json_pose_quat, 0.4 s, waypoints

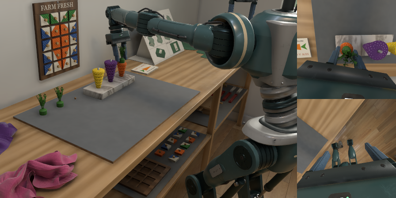R 396 -130 1143, 0 0 -100, 0 -100 0, 110. L 575 382 929, -24 -11 -96, -39 92 -1, 40. Base. Camera -727 862 1366, 82 -40 -42, -41 -91 6
{"right": {"position": [0.396, -0.130, 1.143], "rotation": [0.001, -1.000, 0.000, 0.000], "gripper": 0.110}, "left": {"position": [0.575, 0.382, 0.929], "rotation": [0.130, 0.196, -0.971, 0.032], "gripper": 0.040}, "base": [0.000, 0.000, 0.000]}

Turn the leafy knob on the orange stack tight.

{"left": {"position": [0.573, 0.384, 0.929], "rotation": [0.114, 0.522, -0.842, 0.076]}}
